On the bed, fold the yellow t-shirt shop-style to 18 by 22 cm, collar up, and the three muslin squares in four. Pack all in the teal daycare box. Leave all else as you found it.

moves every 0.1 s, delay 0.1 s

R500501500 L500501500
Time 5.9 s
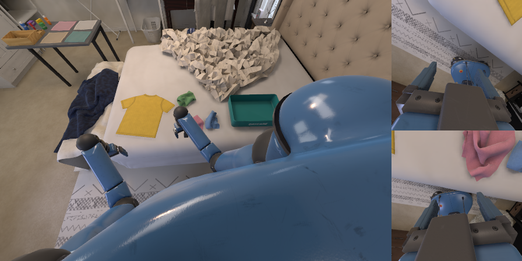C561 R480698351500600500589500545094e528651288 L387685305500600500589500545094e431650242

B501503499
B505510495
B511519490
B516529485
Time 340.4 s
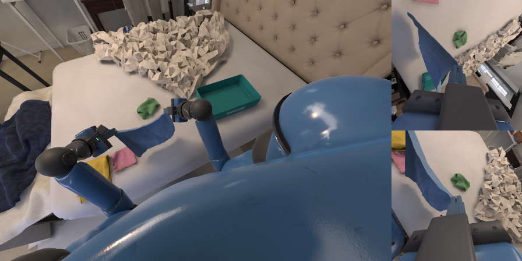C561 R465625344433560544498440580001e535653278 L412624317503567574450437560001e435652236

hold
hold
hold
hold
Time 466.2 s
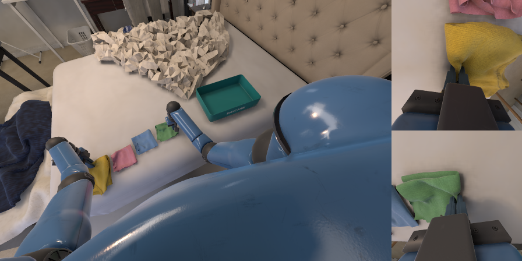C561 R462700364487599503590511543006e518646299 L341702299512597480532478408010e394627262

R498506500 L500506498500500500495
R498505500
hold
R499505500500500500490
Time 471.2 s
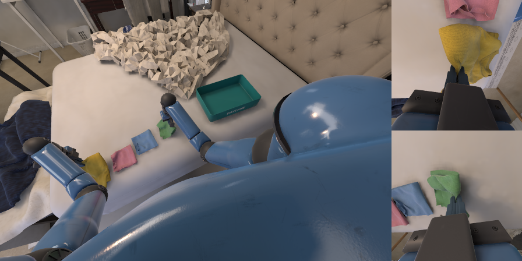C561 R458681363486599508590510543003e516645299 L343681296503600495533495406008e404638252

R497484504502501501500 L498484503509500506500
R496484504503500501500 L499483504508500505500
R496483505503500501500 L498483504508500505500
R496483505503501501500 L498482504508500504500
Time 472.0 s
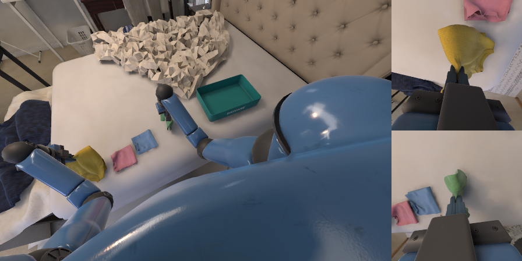C561 R455665367483597516590509542003e513642303 L341665299488597519533522408008e408642247

R497482508503501501500 L497480507507499503500
R496481509503501501500 L497479508506499503500
R497482510503500501500 L497479508505499503500
R497481511503500501500 L496478509505499503500
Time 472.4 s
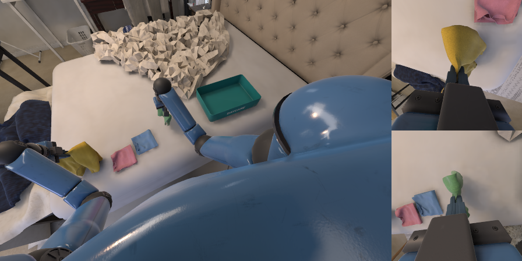C561 R453657371482596521591508541003e510640306 L339656302483594528533532411008e407641247

R497481512503500501500 L496478510506499503500
R497480512503500501500 L496477510506499503500
R497480512503501501500 L496477510505499503500
R497480513504501501500 L496477511504499502500
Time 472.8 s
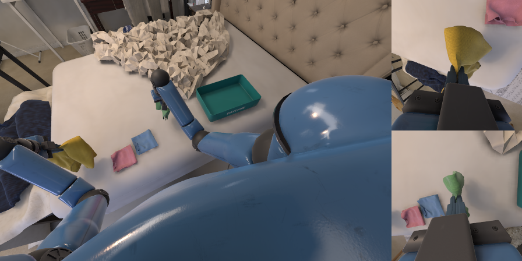C561 R452648376480595525590508542003e507636310 L338646306478591535533541415008e405639249

R497481514504500501500 L496476512504499502500
R497480514503500501500 L495476512504498502500
R497481513503501501500 L495477511503498501500
R498484512 L496480509502499501500
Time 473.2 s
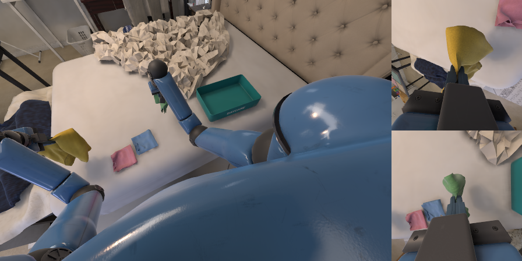C561 R450638382479593530591507542003e504632314 L336635312475588540533547418008e401636252

R499488509502500501500 L497486507502500501500
R499493505 L498492505
R499497502 L499496502501499500500
L500499500
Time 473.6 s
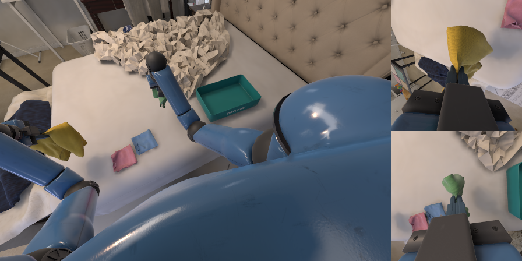C561 R450633386478592533591507541003e502629317 L334628315474587542533549419008e398632255

hold
hold
hold
hold
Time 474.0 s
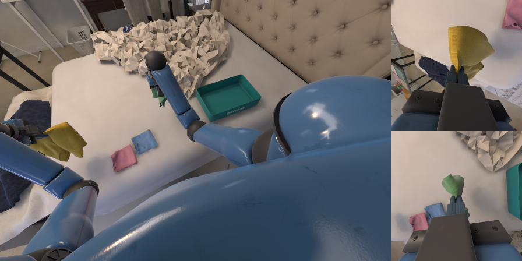C561 R450632386478592533591506541003e502629318 L334628315473587542534549420008e398632256

hold
hold
hold
hold
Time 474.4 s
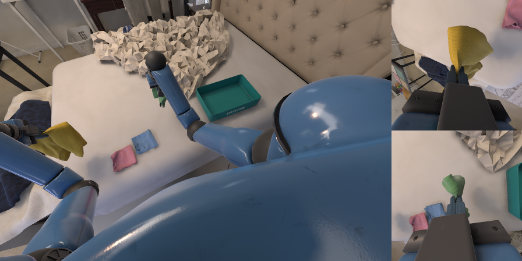C561 R450633386478592533591507541003e502629318 L334628315473587542534549420008e398632256

hold
hold
hold
hold
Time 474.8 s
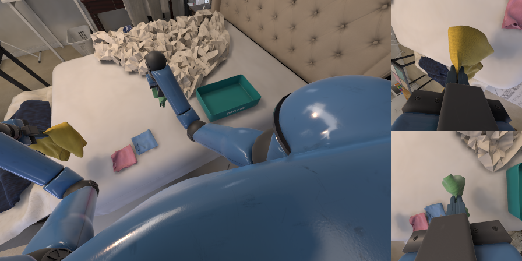C561 R450633386478592533591507541003e502629318 L334628315473587542534549420008e398632256

hold
hold
hold
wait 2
B500496500
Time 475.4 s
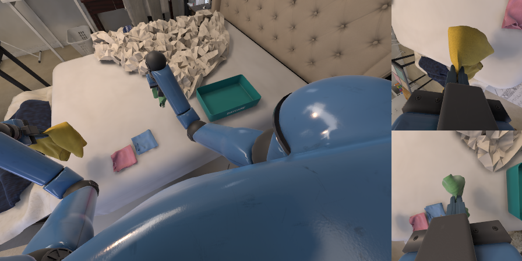C561 R450633386478592533591507541003e502629318 L334628315473587542534549420008e398632256

B500486500
B500473501
B500460501
B500451501
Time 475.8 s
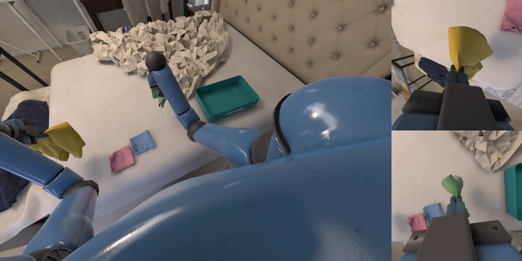C561 R450632386479592533591506541003e504629319 L335628315474587542534549420008e400632257

B501444501
B501439501
B500437501
B500438502
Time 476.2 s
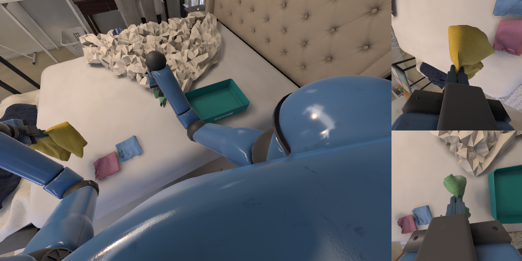C561 R450632386478592533591507541003e502629318 L334628315473587542534549420008e397632256

B500440502
B500444501
B500451500
B501461500
